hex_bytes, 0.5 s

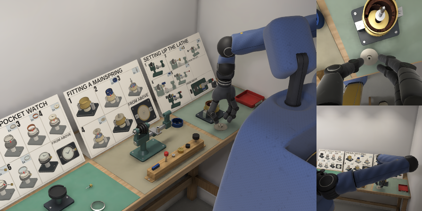R 292 1219 1867, 0 100 0, 90 0 44, 36, tips 0 -26 177, 15 33 178, -15 33 178. Base. Camera 1269, 0 52 85, 100 0 0

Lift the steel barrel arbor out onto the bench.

9F68274375C26B1823E4980082980380074A7F0800759802800801800
